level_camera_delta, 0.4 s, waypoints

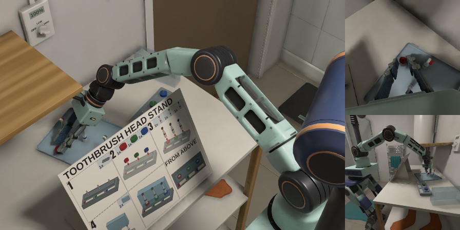R -339 1218 946, -60 76 -27, -40 1 92, 30. Base. Camera 2078, 0 75 66, 100 -1 0

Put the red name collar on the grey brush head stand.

R491510496500500500500 B500500500
